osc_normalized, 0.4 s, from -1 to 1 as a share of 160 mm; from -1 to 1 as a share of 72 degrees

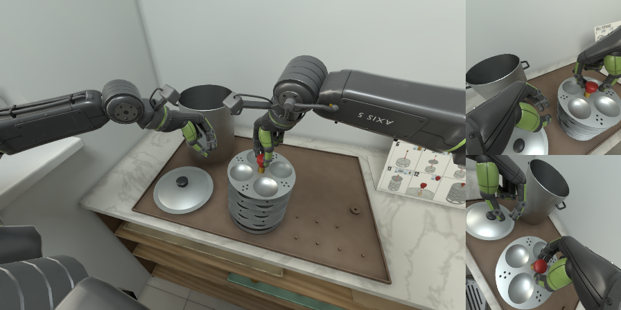R 454 106 1104, -16 -10 -98, 83 52 -19, 28, tips 15 25 124, 24 68 126, 6 69 125, -10 40 66, -22 40 59. L 433 251 1098, -1 -49 -87, -100 1 0, 12, tips 15 -33 125, 24 -60 125, 6 -60 125, -10 -40 66, -22 -39 59. Base. Camera 99 36 1440, 67 29 -68, 40 -92 0

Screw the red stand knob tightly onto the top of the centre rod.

[0.007, -0.012, -0.001, -0.001, -0.007, -0.549, 0.77, 0.003, 0.036, -0.013, 0.000, -0.023, -0.006, -0.001, -0.020, -0.007, 0.000, -0.001, -0.031, 0.006, 0.007, -0.025, 0.000, 0.000, 0.000, 0.000, 0.000, 0.000, 0.73, 0.000, 0.000, 0.000, 0.000, 0.000, 0.000, 0.000, 0.000, 0.000, 0.000, 0.000, 0.000, 0.000, 0.000, 0.000, 0.000, 0.000, 0.000]
